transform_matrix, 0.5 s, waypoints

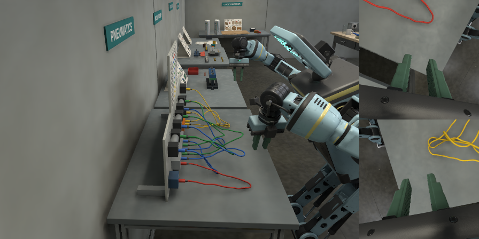R 411 -414 280, 2 25 -97, 100 -3 1, 27. L 436 384 271, 7 -28 -96, -98 -22 -1, 26. Base. Camera 654 1273 761, 6 -91 -40, -100 -6 -2
right matrix: 0.030 0.999 0.017 0.411 0.969 -0.033 0.245 -0.414 0.246 0.009 -0.969 0.280; gripper: 0.027
left matrix: 0.206 -0.976 0.072 0.436 -0.935 -0.218 -0.280 0.384 0.289 -0.010 -0.957 0.271; gripper: 0.026
base: 0.000 0.000 0.000

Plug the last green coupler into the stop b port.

right matrix: 0.032 0.999 0.018 0.411 0.969 -0.036 0.243 -0.414 0.244 0.010 -0.970 0.280
left matrix: 0.043 -0.999 0.017 0.409 -0.966 -0.046 -0.254 0.411 0.255 -0.005 -0.967 0.277
